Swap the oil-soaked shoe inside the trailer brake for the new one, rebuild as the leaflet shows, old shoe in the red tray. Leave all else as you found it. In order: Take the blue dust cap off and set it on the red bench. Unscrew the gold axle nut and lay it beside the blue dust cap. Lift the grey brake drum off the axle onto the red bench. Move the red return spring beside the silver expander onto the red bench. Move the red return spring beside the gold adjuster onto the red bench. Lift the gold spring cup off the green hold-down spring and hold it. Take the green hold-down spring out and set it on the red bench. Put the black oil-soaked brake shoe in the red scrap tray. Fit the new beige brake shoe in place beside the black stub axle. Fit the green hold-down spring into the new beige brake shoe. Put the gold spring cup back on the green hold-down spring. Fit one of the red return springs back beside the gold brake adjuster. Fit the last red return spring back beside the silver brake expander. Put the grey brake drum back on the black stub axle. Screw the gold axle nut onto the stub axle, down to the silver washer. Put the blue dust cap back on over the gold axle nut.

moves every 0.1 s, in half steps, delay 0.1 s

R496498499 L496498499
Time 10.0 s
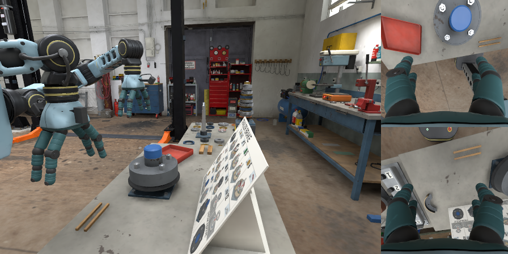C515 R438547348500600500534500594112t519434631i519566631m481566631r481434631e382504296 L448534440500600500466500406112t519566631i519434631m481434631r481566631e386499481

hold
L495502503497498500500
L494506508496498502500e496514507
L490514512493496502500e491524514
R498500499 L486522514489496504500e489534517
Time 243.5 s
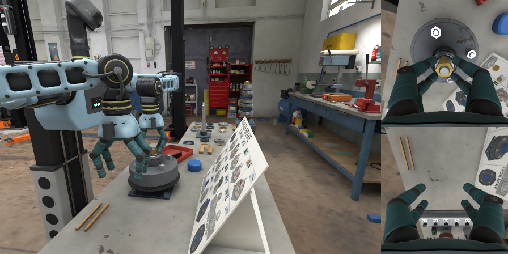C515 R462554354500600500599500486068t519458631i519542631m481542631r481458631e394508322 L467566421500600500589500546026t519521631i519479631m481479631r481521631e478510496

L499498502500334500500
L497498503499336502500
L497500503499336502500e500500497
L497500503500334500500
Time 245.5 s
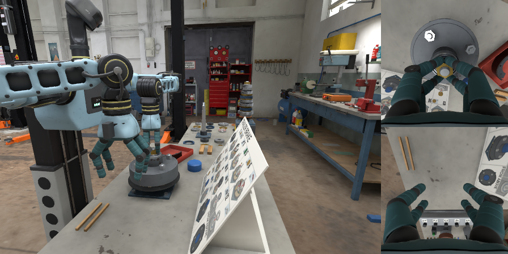C515 R462554354500600500599500486068t519458631i519542631m481542631r481458631e394507322 L467567421500600500495500600000t519507628i519492630m481492629r481510630e478511496

L499496502500650500500m500513494
L500496503498650499500
L500496503498650499500
L500496503498650499500e500494497
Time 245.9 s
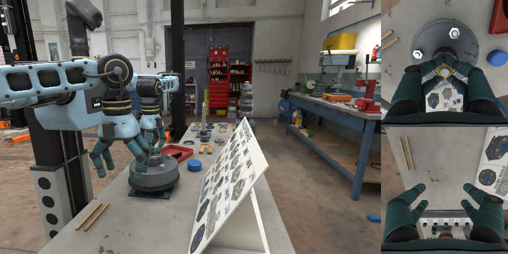C515 R462554355500600500599500486068t519458631i519542631m481542631r481458631e394507322 L467567421500600500568500573000t519507629i519492630m481492629r481510630e478511496

L499496502500650500500
L499496502500650500500
L500496500500648500500
L500496500500630500500
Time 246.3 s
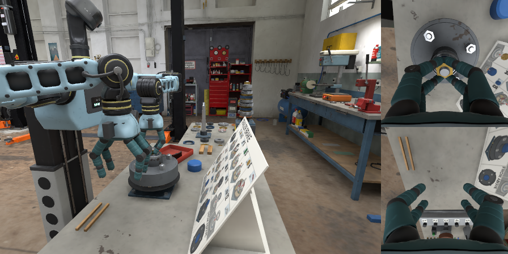C515 R462554355500600500599500486068t519458631i519542631m481542631r481458631e394507322 L467567421500600500600500502000t519507629i519491630m481491629r481509630e478510497

L499496502498606499500
L499496502498568499500e502490501
hold
hold
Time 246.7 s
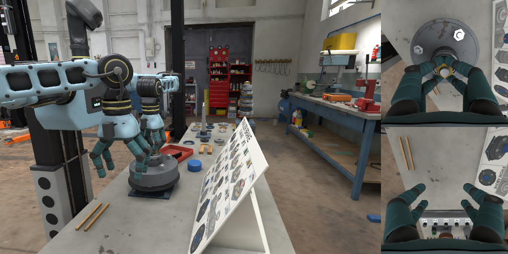C515 R462554355500600500599500486068t519458631i519542631m481542631r481458631e393507322 L467567421500600500587500450000t519507628i519491630m481491629r481510630e478511497

hold
L500496500500502500500
hold
hold
hold
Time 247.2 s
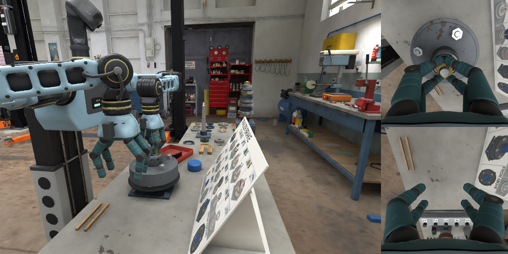C515 R462554355500600500599500486068t519458631i519542631m481542631r481458631e394508322 L467567421500600500585500447000t519507628i519491630m481491629r481510630e478510496

L499496502500540500500
L499496502500580500500
L499496502498616499500
L499496502498628499500
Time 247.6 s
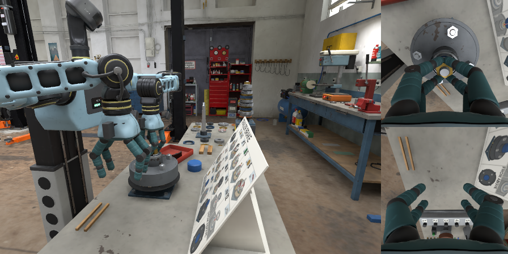C515 R462554354500600500599500486068t519458631i519542631m481542631r481458631e394508322 L467567421500600500571500429000t519507628i519491630m481492629r481510630e478510496

L499496502498618499500
L499496502500600500500
L500496500500568500500
hold
